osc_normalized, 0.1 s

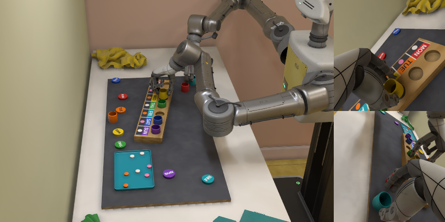R 486 -271 55, 0 0 -100, 43 90 0, 44, tips 14 21 134, 26 81 136, 6 81 136, -11 43 71. L 628 -106 75, 0 0 -100, -90 44 0, 29, tips 15 -27 134, 26 -72 136, 7 -72 136, -11 -44 66. Base. Camera 748 1506 1015, -7 -84 -54, -100 8 0

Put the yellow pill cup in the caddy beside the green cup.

[-0.001, 0.002, -0.016, 0.000, 0.000, 0.000, 0.15, 0.000, 0.000, 0.000, 0.000, 0.000, 0.000, 0.000, 0.000, 0.000, 0.000, 0.000, 0.000, -0.002, 0.000, -0.017, 0.000, 0.000, 0.000, 0.72, 0.000, 0.000, 0.000, 0.000, 0.000, 0.000, 0.000, 0.000, 0.000, 0.000, 0.000, 0.000, 0.000, 0.000, 0.000]
